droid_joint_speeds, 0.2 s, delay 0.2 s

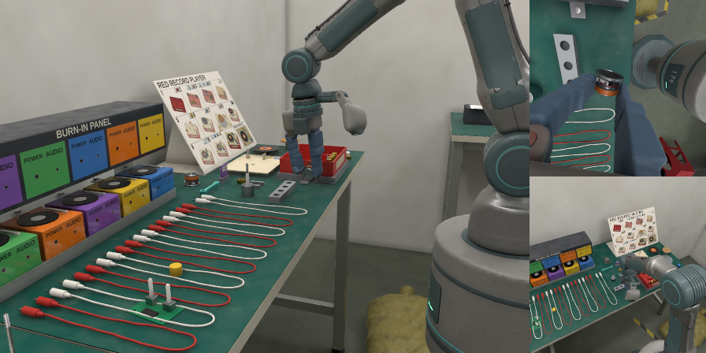R joints 8 14 115 -4 58 -77, 446 -74 75, -14 -4 -99, -94 33 12, 35. Torso joints 18. Base. Camera 272 995 382, 26 -92 -29, -96 -27 -1

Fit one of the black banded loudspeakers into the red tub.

[0.50, -0.01, -0.02, 0.13, -0.41, -0.79, 1.00, 0.000, 0.000, 0.000, 0.00]
